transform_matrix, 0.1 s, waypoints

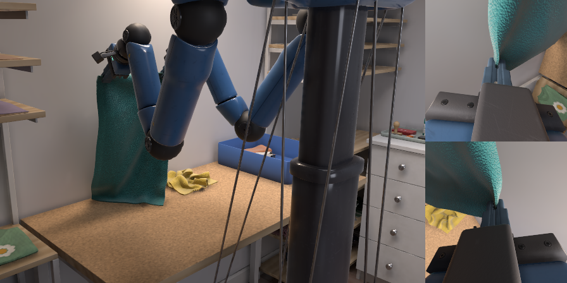R 593 -81 449, 81 0 -59, 59 -12 80, 4. L 618 132 450, 81 0 -59, -59 13 -80, 5. Base. Camera -632 842 615, 70 -66 -26, -68 -73 1
right matrix: 0.072 0.587 0.806 0.593 0.993 -0.116 -0.004 -0.081 0.091 0.801 -0.592 0.449; gripper: 0.004
left matrix: -0.073 -0.586 0.807 0.618 -0.992 0.125 0.001 0.132 -0.102 -0.800 -0.591 0.450; gripper: 0.005
base: 0.000 0.000 0.000

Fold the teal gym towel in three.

right matrix: 0.029 0.560 0.828 0.610 0.998 -0.060 0.005 -0.077 0.052 0.826 -0.561 0.474; gripper: 0.000
left matrix: -0.034 -0.560 0.828 0.617 -0.998 0.069 0.006 0.139 -0.060 -0.826 -0.561 0.475
